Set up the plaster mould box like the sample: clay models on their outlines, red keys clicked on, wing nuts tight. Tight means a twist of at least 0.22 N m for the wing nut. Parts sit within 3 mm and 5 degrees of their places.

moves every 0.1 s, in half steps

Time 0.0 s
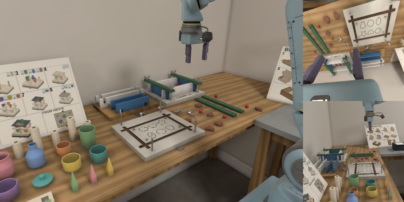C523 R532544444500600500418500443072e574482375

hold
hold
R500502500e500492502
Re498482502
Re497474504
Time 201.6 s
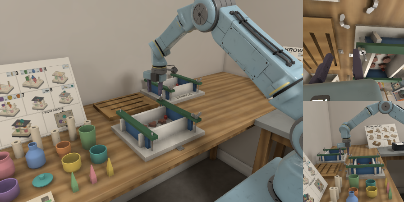C523 R507589484501600501578500437050e541503419

R541500465500516500500
R516500446500516498500
R481500450500516498500
R451502467500516500500
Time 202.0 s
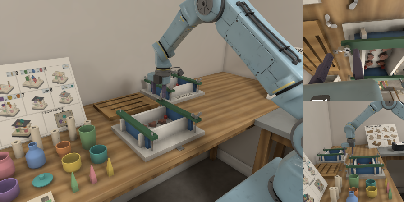C523 R509589475501600501568500427050e542496413

R443502500498516500500
R453502532498516500500
R484502552500516500500
R519500554502514500500
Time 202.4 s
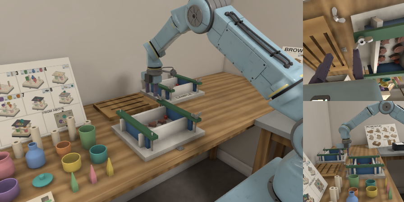C523 R502590481501600500558500419050e537503415

R544498535502516500500
R557500502500516500500
R546500472500516500500
R524500449500516500500e501460464
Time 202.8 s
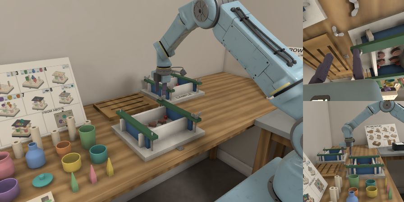C523 R512590481501600501548500412050e541500416

R490500445500516500500e483474460
R457500458500516500500
R445502492500514500500
R449502525500514500500
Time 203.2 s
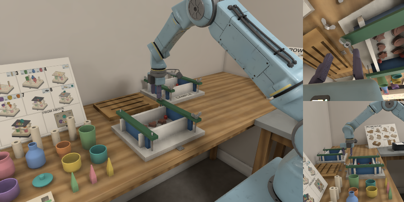C523 R504590475501600501537501407050e536498410

R475502548498516500500
R506502556500516500500
R538500539502516500500
R555498510500516500500
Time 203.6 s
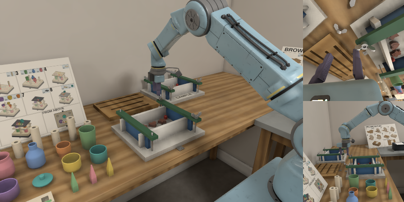C523 R507590484501600501525500403050e536505416

R551498479500516500500
R531500455500516500500
R498502445500516500500
R466502453500516500500
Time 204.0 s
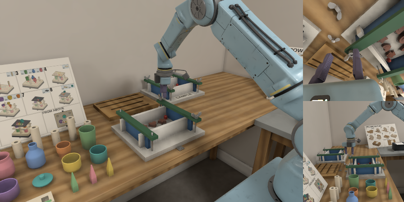C523 R512590476501600501513501401050e538498411

R448502482500516500500
R445502514498516500500e465536504
R466502543498514500500
R498500557500514500500
